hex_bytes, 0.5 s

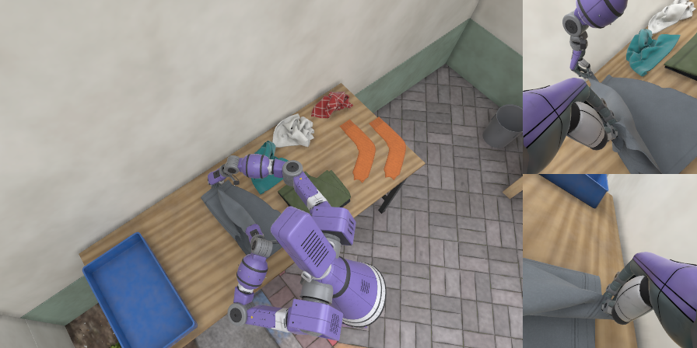R -314 1876 833, -1 100 9, -98 1 -20, 0, tips 17 45 122, 20 60 126, 4 56 125, -12 51 122. L -100 1765 517, 0 100 0, 42 0 -91, 0, tips 16 -45 122, 21 -57 126, 5 -52 123, -12 -50 122. Base. Camera 1983, -4 90 43, 100 5 0

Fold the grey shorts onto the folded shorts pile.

80B7F985B77889D836FFF8008008008008008008008008008008008009A77AD8967F57A884CFFF800800800800800800800800800800800800800800800
